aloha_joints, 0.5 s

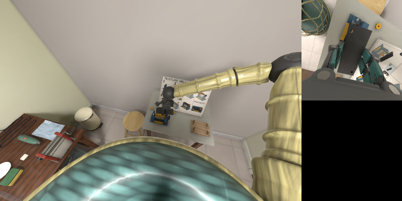R joints 102 24 56 119 80 58 -3, 585 12 165, 8 2 -100, 99 14 8, 52. Torso joints 821. Camera 124 18 863, 60 15 -78, 24 -97 0
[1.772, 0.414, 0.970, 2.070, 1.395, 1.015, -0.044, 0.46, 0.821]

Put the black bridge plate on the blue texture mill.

[1.713, 0.344, 0.994, 1.980, 1.482, 1.031, 0.060, 0.40, 0.822]
